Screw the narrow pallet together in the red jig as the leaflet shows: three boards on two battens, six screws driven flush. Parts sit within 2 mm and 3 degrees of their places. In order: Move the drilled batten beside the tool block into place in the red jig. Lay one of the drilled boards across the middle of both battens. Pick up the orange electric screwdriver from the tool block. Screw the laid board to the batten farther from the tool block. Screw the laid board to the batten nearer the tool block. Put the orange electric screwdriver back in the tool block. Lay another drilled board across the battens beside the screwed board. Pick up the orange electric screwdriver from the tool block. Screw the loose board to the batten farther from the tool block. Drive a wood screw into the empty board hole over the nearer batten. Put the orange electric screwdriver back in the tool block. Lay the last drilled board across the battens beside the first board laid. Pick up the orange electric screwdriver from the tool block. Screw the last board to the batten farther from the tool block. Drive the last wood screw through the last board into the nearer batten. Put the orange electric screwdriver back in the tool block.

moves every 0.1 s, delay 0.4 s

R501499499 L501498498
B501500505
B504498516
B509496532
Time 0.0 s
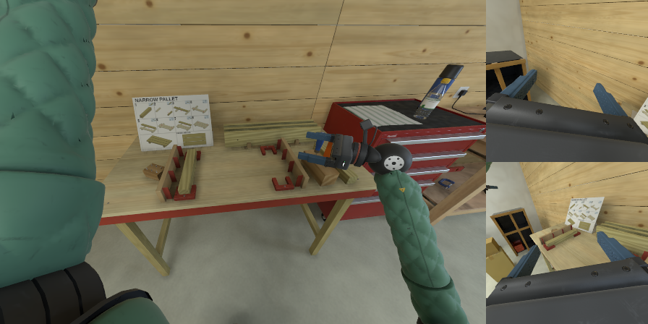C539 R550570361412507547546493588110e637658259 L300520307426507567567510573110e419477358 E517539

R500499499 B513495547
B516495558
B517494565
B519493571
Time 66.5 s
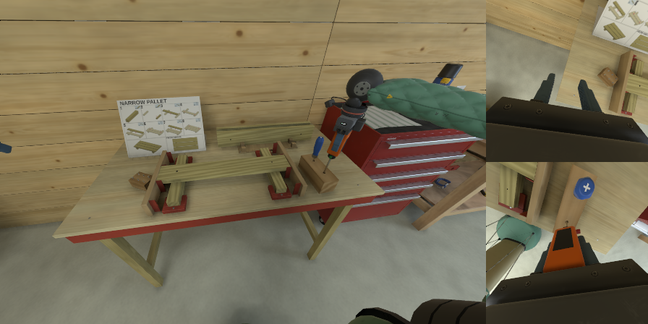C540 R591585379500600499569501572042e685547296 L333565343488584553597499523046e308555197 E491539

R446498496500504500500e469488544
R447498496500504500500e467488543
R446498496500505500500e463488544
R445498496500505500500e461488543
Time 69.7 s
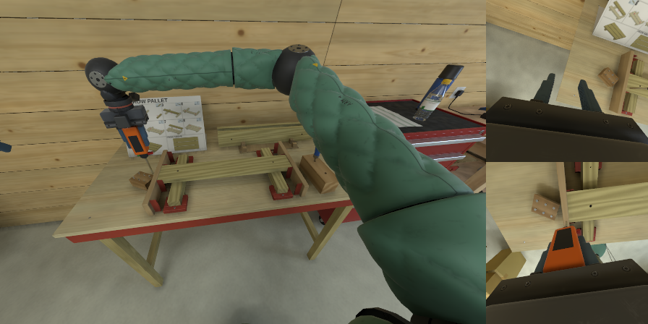C540 R409581371501600496596500526042e536522370 L335566342488584553597499523046e310555196 E491539

hold
hold
hold
hold
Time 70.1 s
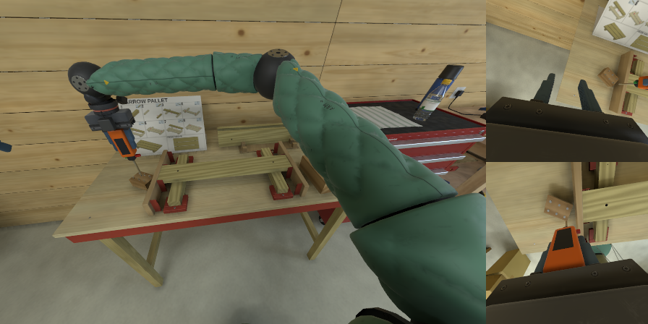C540 R399584371502600496597499524042e526524368 L335565342488584553597499523046e311555197 E491539

hold
R502497499
hold
hold
hold
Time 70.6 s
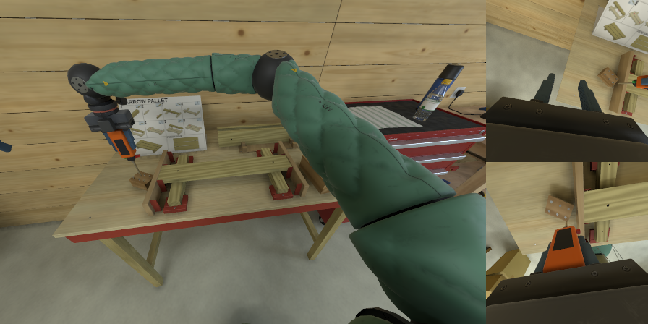C540 R398584371501600496597500524042e525524368 L335565342488584553597499523046e310555196 E491539

hold
hold
R502497499
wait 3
R500503500
R499509501
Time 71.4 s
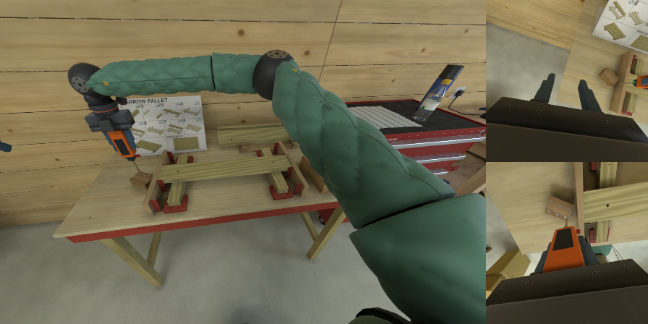C540 R399584371501600496597500524042e525524368 L335565342488584553597499523046e310555196 E491539

R499512502
R499511502
R500508501
R501505500
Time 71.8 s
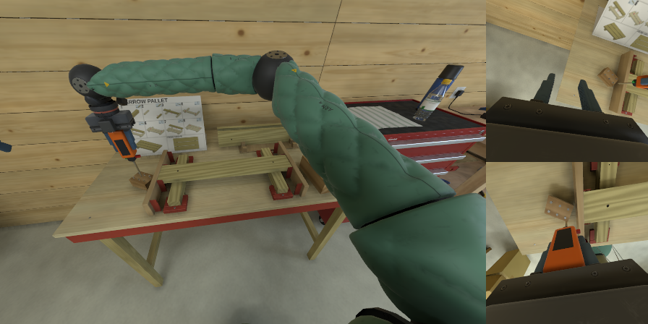C540 R398586371501600496597500524042e525524368 L335565342488584553597499523046e310555197 E491539

R502503499
R502503499
R501503499
hold
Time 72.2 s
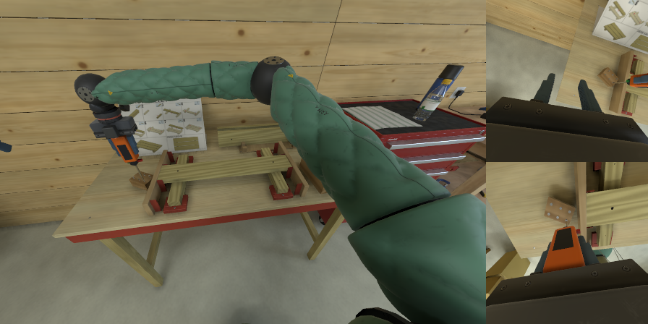C540 R398591372501600496597500524042e524527368 L335565342488584553597499523046e310555196 E491539

hold
hold
hold
hold
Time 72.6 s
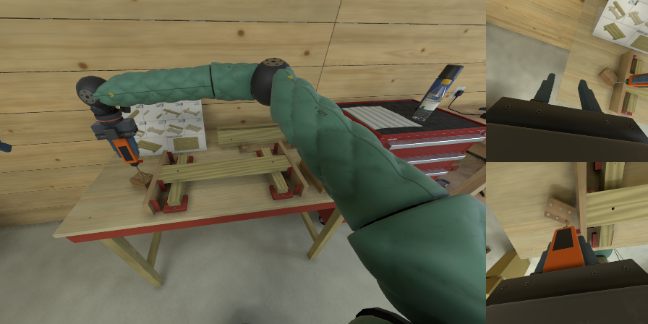C540 R398592372501600496597500524042e524528369 L335565342488584553597499523046e310555197 E491539

R502486499
R502471499
R502460499
R505461499
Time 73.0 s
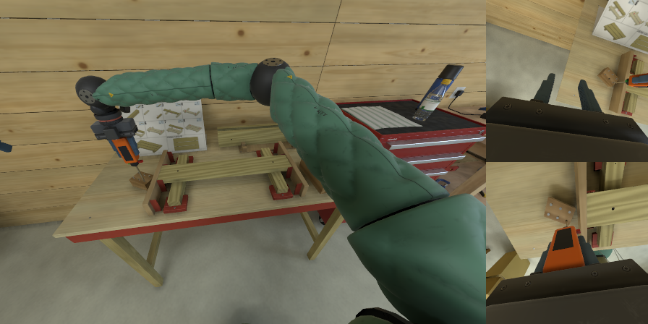C540 R397592372501600496597500524042e524528369 L335565342488584553597499523046e310555197 E491539

R517463503
R531467507501501501500
R540473510
R545480511
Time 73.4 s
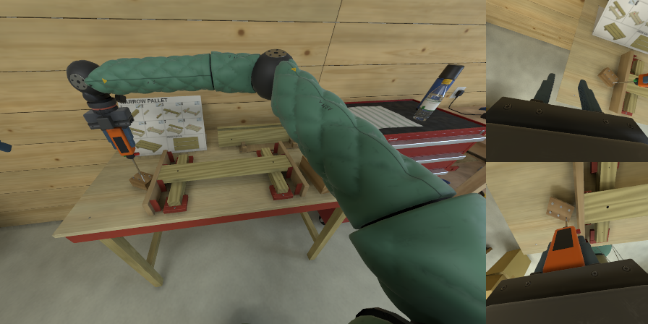C540 R398581372501600496597500524042e525523367 L335565342488584553597499523046e310555196 E491539

R543488510
R540493509
R534497508
R529501507
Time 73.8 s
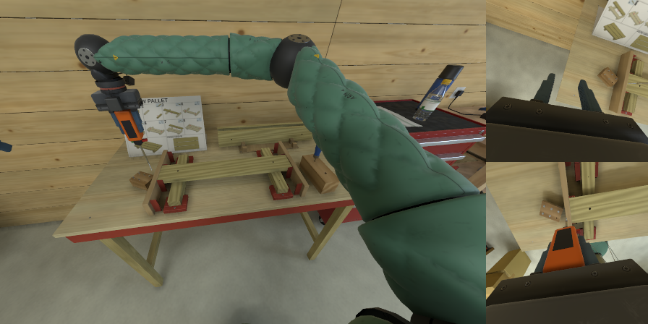C540 R411569376500600497597500523042e536516369 L335565342488584553597499523046e310555197 E491539

R521503504
R515503503
R507501501
hold
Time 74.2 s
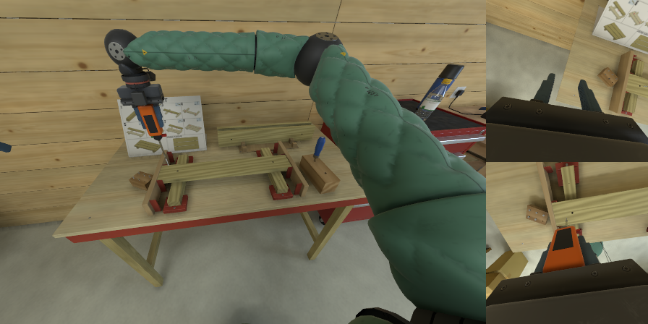C540 R427567380500600497597500523042e552515371 L334565342488584553597499523046e310555196 E491539

hold
hold
hold
hold
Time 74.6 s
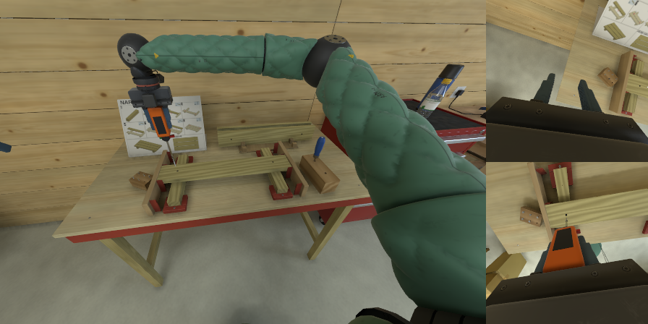C540 R431569381501600497597500523042e558517371 L334565342488584553597499523046e310555196 E491539

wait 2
R501510501e493507502
R501521503e493512503
R502519502
R502508500
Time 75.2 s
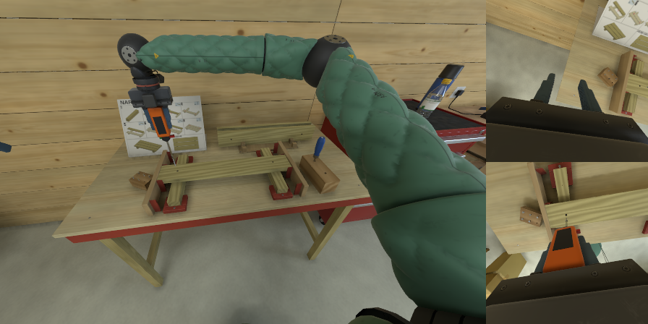C540 R431569381501600497597500523042e558517371 L334565342488584553597499523046e310555196 E491539

R501502499
R501501498
R501500499
hold
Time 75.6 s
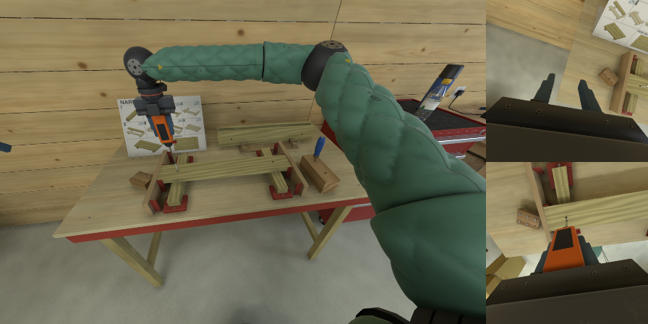C540 R431576382501600497597500523042e558519372 L334565342488584553597499523046e310555196 E491539

hold
hold
R502502498
R502506498
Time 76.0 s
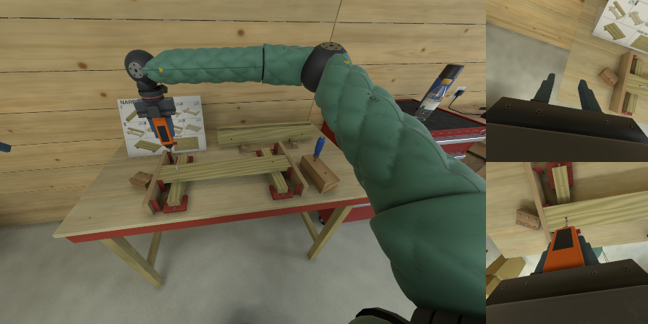C540 R431578382501600497597500523042e558520372 L334565342488584553597499523046e310555196 E491539

R501509499
R501508500
R501508499
R501506499
R502505499
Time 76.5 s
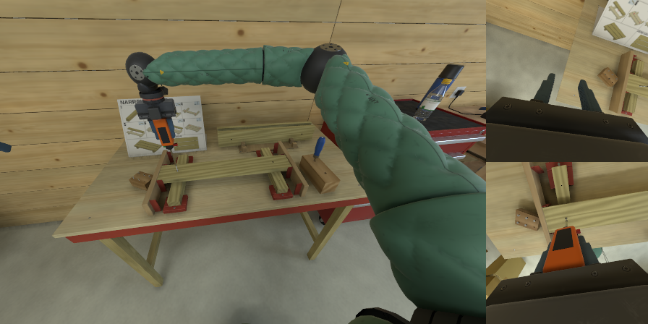C540 R431580382501600497597500523042e558521373 L334565342488584553597499523046e310555196 E491539

hold
hold
R501505499
R501505499
